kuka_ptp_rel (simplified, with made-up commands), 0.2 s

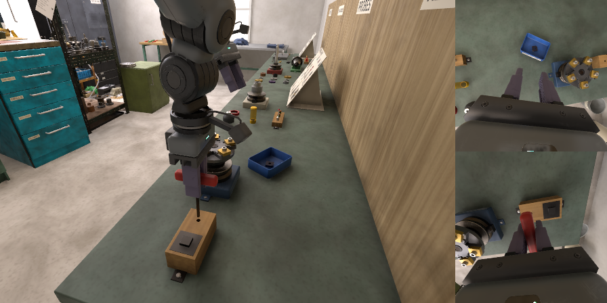R joints 78 15 -127 95 -51 -15 -12, 369 -89 139, -1 -1 -100, 2 -100 1, 21. L joints 70 79 -122 130 -11 -38 -91, 350 295 237, 48 -15 -87, -31 -95 0, 36. Torso joints 649. Base. Camera 526 -423 424, -24 84 -50, 96 28 1

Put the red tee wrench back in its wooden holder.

R: PTP_REL {A1 -0.97, A2 -0.32, A3 -0.31, A4 -1.29, A5 0.71, A6 -0.18, A7 -0.77}
R: GRIP(0.4)
L: PTP_REL {A1 0.01, A2 -0.05, A3 0.01, A4 -0.02, A5 -0.01, A6 -0.01, A7 0.04}
